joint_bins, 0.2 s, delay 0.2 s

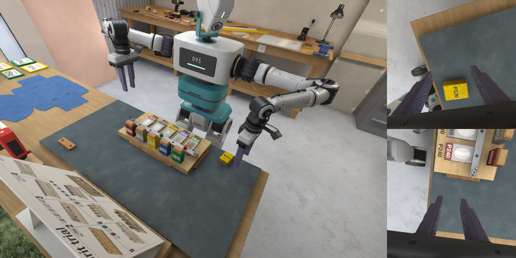R joints 112 58 -88 118 110 -102 -27, 371 -241 1051, 0 1 -100, 100 -1 0, 37. L joints 124 82 -124 122 94 -87 121, 355 375 924, 0 0 -100, 99 -13 0, 80. Torso joints 346. Base. Camera 923 427 1512, -67 -35 -65, -52 85 8

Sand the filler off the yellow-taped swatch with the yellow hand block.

128 128 128 128 128 128 128 73 119 122 125 131 121 138 137 160 128 128 128 128
